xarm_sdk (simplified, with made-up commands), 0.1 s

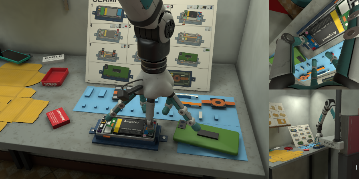R 552 -100 42, -5 -2 -100, 97 23 -5, 75, tips 0 -44 144, 112 -36 129, 27 37 146, -27 37 146, -112 -36 130. Base. Camera 81 -281 485, 74 37 -57, 42 -91 -4
arm.set_servo_cartesian([552.0, -100.0, 41.9, -177.2, 0.3, 103.1])
arm.set_gripper_position(403)
arm.move_thumb(0.0, -44.0, 144.5)
arm.move_index(112.5, -36.5, 129.1)
arm.move_middle(27.2, 37.4, 146.4)
arm.move_ring(-27.0, 37.4, 146.3)
arm.move_little(-111.8, -36.4, 130.1)
base.move(0.0, 0.0, 0.0)

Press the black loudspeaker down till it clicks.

arm.set_servo_cartesian([551.2, -99.6, 25.0, -180.0, 0.1, 103.5])
arm.set_gripper_position(420)
arm.move_thumb(0.0, -48.9, 149.3)
arm.move_index(112.6, -36.4, 129.0)
arm.move_middle(27.1, 36.9, 146.1)
arm.move_ring(-26.6, 37.0, 146.0)
arm.move_little(-113.3, -36.7, 128.5)
base.move(0.1, -0.1, 0.0)
